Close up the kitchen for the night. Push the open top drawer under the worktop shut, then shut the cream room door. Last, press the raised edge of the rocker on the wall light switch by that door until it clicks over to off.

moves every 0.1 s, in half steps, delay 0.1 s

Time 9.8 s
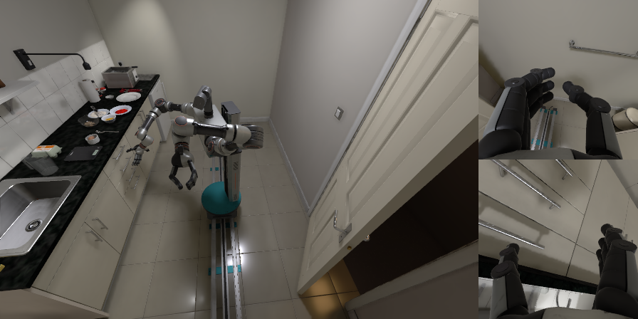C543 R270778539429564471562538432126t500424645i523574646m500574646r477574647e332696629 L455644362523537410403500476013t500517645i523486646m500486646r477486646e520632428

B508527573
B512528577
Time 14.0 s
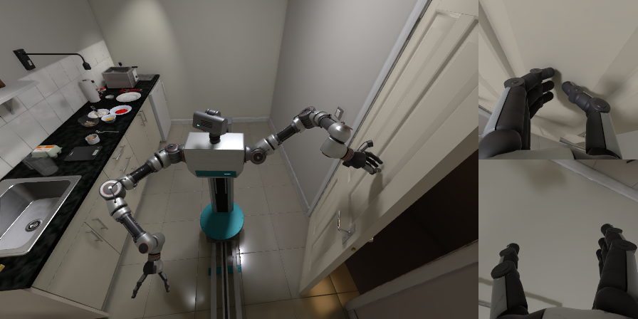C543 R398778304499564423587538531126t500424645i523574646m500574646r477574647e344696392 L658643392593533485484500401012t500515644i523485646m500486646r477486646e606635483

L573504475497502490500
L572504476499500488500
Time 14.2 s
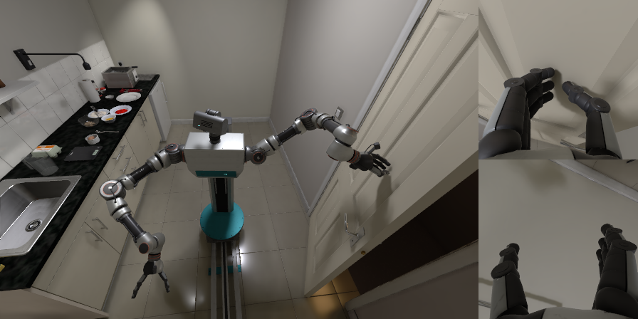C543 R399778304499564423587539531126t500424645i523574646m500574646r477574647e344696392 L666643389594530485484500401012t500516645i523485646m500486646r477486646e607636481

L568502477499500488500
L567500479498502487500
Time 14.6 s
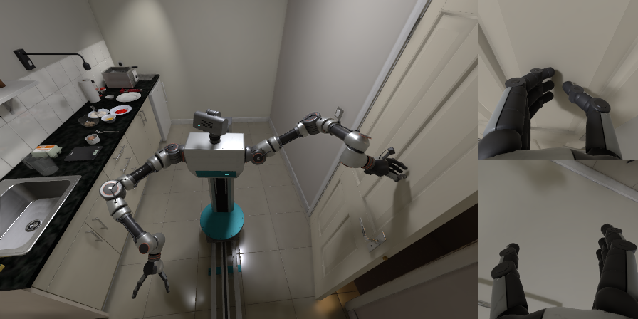C543 R399778304499564423587539531126t500424645i523574646m500574646r477574647e344696392 L681644384596522484483500401013t500516645i523485647m500486646r477486646e610639476

L570500487496500488500e519526478
L573502487499502488500
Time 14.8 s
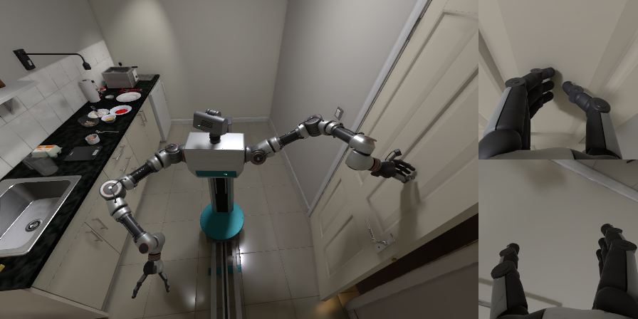C543 R399778304499564423587539531126t500424645i523574646m500574646r477574647e344696392 L689644383597518484484500401013t500516645i523486647m500486646r477486646e612641474

L573502490499502488500
L571502491499500488500
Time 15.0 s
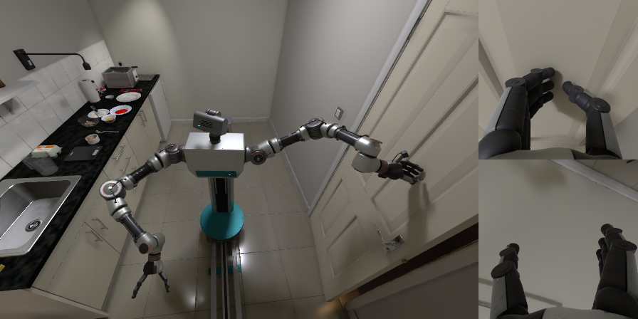C543 R399778304499564423587539531126t500424645i523574646m500574646r477574647e344696392 L697644382598514483483500401013t500516645i523486647m500486646r477486646e614644471

L571502494497500490500
L572500496496502488500
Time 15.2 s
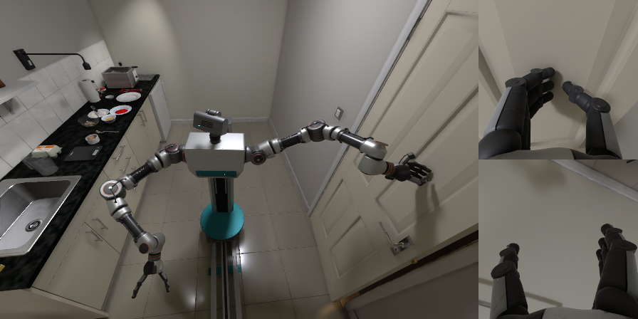C543 R399778304499564423587539531126t500424645i523574646m500574646r477574647e344696392 L705644381598510484483500401013t500516645i523486647m500486646r477486646e615646468

L570502497498502487500
L567502499499500488500
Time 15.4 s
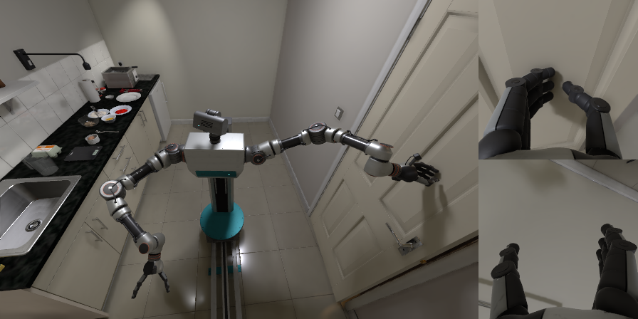C543 R399778304499564423587539531126t500424645i523574646m500574646r477574647e344696392 L713644381598505483483500401013t500516645i523486647m500486646r477486646e617648465

L561502501500500493500
L551500501499500496500
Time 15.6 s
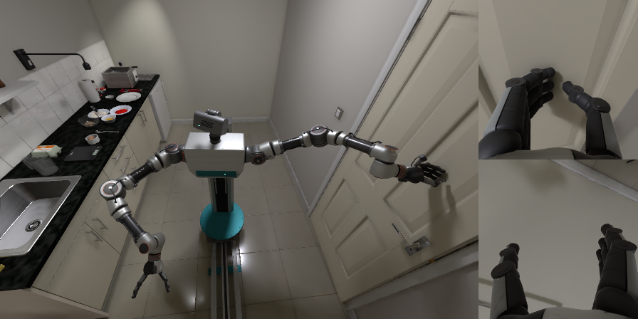C543 R399778304499564423587539531126t500424645i523574646m500574646r477574647e344696392 L720644381599501483483500401013t500516645i523486647m500486646r477486646e618650462

L541498501
L536500501
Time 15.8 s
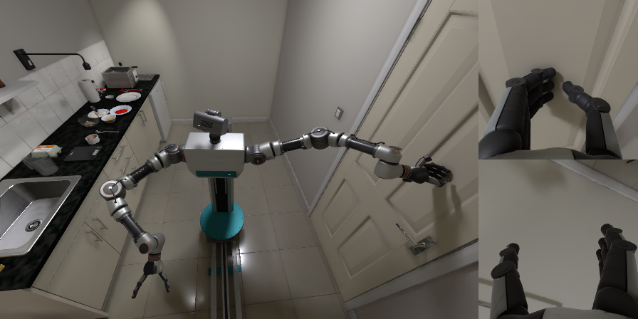C543 R399778304499564423587538531126t500424645i523574646m500574646r477574647e344696392 L725644381599500483483500401012t500516645i523487646m500486646r477486646e618652458

L534504502i500497501
L528506501m500497502r500497502
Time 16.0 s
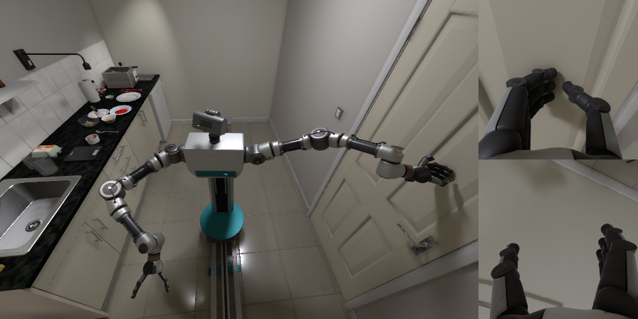C543 R398778304499564423587538531126t500424645i523574646m500574646r477574647e343696392 L726643381599500483483500401010t500516645i523489645m500488644r477488644e618652456

Li500493503m500495504r500495504
L524508499500502500500i500491504m500493504r500493504
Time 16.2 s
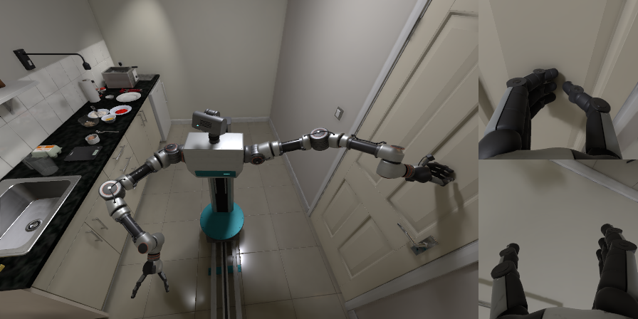C543 R398778304499564423587538531126t500424645i523574646m500574646r477574647e343696392 L727643381599500483483500401008t500516645i523491644m500490644r477490644e618652455

Li500490504m500492505r500492505
Li500489505m500491505r500491505
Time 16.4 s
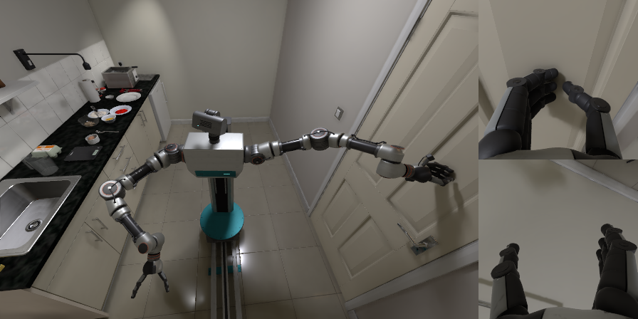C543 R398778304499564423587538531126t500424645i523574646m500574646r477574647e343696392 L727643381599500483483500401008t500516645i523491644m500490644r477490644e618652455

Li500488505m500490505r500490505
L517508502500500500500i500488505m500489505r500489505
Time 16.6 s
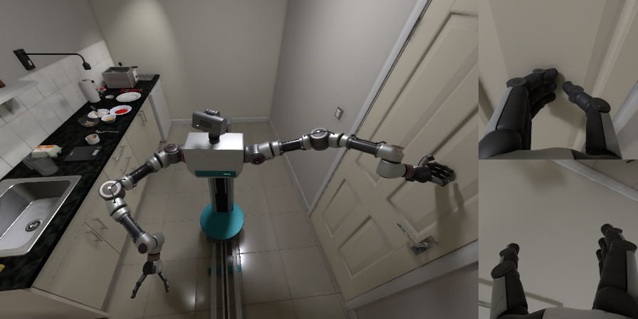C543 R398778304499564423587538531126t500424645i523574646m500574646r477574647e343696392 L727643381599500483483500401009t500516645i523490645m500490645r477490645e618652455

L503508508500498503500i500487505m500489505r500489505
L478508521m500489505r500489505
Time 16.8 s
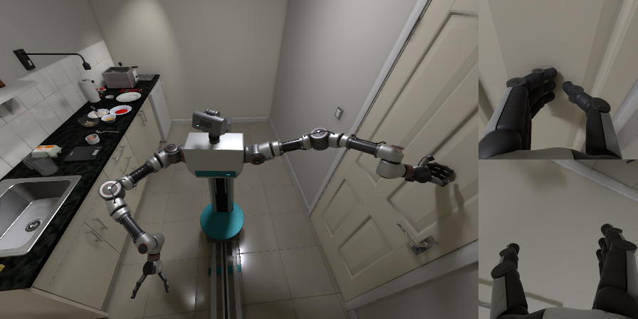C543 R398778304499564423587538531126t500424645i523574646m500574646r477574647e343696392 L726643381599500483483500401011t500516645i523488646m500488646r477488646e618652456

L449508536499496506500i500489503
L425506554498494507500i500499500m500499500r500500499
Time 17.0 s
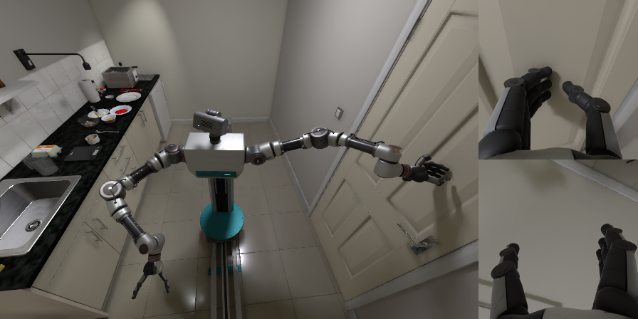C543 R399778304499564423587539531126t500424645i523574646m500574646r477574647e344696392 L723644384599501484484500401019t500516645i523479649m500480650r477480650e618652460

L416506568499492508500i500506498m500506497r500506497
L430510583500490510500i500508497
